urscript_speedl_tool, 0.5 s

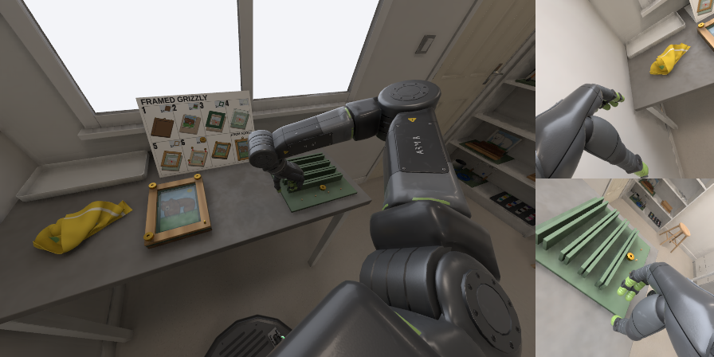R 88 454 413, -1 100 0, 91 1 41, 31, tips 15 24 124, 24 70 125, 6 70 125, -10 41 66, -21 39 59. L -480 192 -115, 0 100 0, 59 0 -81, 96, tips 15 12 123, 21 -106 124, 4 -106 125, -13 -107 122, -28 -104 102. Base. Head -36 41. Camera 541, 4 71 71, 100 -6 0

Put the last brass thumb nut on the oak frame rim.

speedl(in_tool([-0.004, 0.232, 0.028, 0.00, 0.00, 0.22]), a=5) # right
rq_move(173) # right
set_thumb([0.000, 0.000, 0.000]) # right
set_index([0.000, 0.000, 0.000]) # right
set_middle([0.000, 0.000, 0.000]) # right
set_ring([0.000, 0.000, 0.000]) # right
set_little([0.000, 0.000, 0.000]) # right
speedl(in_tool([0.001, 0.001, 0.000, 0.00, 0.00, 0.00]), a=5) # left
rq_move(0) # left
set_thumb([0.000, 0.000, 0.000]) # left
set_index([0.000, 0.000, 0.000]) # left
set_middle([0.000, 0.000, 0.000]) # left
set_ring([0.000, 0.000, 0.000]) # left
set_little([0.000, 0.000, 0.000]) # left
set_base([0.000, 0.000, 0.000])
set_head([0.00, 0.00])
